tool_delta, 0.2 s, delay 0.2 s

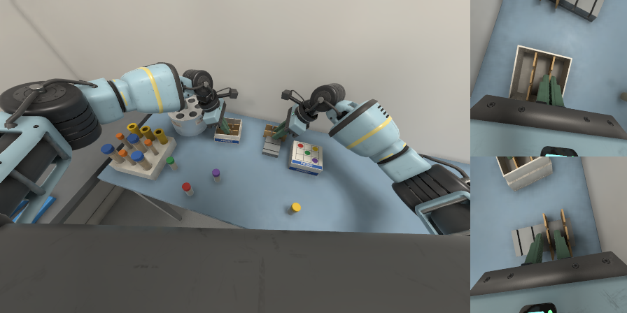R 161 456 405, -46 88 14, 31 1 95, 23. L -33 460 426, 38 93 -4, -14 1 -99, 2. Base. Head 1 57. Camera 498, 0 84 55, 100 0 0

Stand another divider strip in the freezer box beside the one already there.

R500500500500499500480 L500499500500500500515 B500500500
